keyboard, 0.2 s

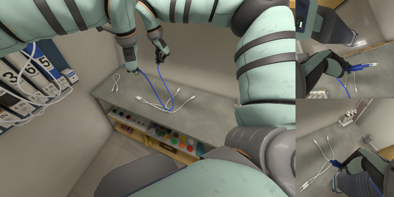R 54 251 452, -23 95 20, 89 29 -36, 0, tips 13 34 105, 14 45 106, 6 38 53. L -50 222 350, 10 73 68, -13 -67 73, 0, tips 13 -32 105, 22 -42 106, 4 -41 105. Base. Head -20 48. Camera 1491, 1 76 65, 100 -1 0

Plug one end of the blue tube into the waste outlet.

R> a21 f21 w16 k3 q6 l4 L> a21 r38 i1 q3 j8
